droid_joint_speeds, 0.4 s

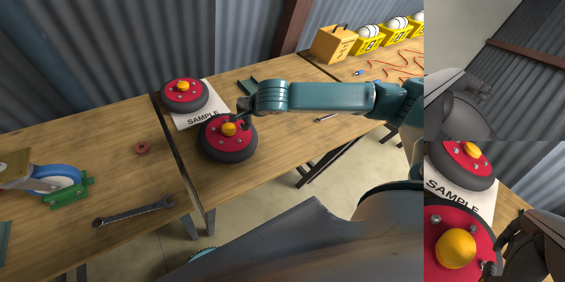R joints 60 66 -71 126 33 -78 80, 459 -297 81, 0 0 -100, 96 -28 0, 9, tips 17 30 107, 18 64 108, 7 43 74. L joints 33 99 20 133 34 -80 145, 434 438 631, 100 -9 2, -8 -96 -26, 96, tips 15 12 123, 21 -106 124, 4 -106 125. Torso joints 309. Base. Head -25 54. Camera 134 -31 534, 53 -25 -81, -42 -91 0

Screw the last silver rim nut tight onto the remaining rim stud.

[0.16, 0.13, -0.06, 0.08, 0.27, 0.39, -0.61, 0.89, 0.000, -0.003, 0.000, -0.003, 0.002, 0.000, 0.000, 0.000, 0.000, 0.00, 0.00, 0.00, 0.00, 0.00, 0.00, 0.00, 0.00, 0.000, 0.000, 0.000, 0.000, 0.000, 0.000, 0.000, 0.000, 0.000, 0.001, 0.000, 0.000, 0.000, 0.00, 0.00]
